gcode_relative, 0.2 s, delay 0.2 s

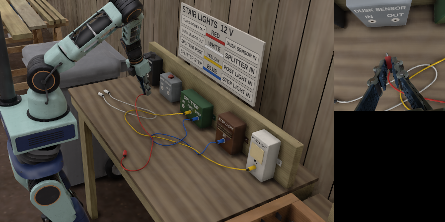R 533 219 919, 32 9 -94, 24 -97 -1, 12. Base. Camera -215 -1240 1778, 44 74 -51, 87 -49 3

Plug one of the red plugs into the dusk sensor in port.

G91 G1 X12.4 Y16.3 Z-5.8 A-0.1 B0.0 C-3.9 S0.0
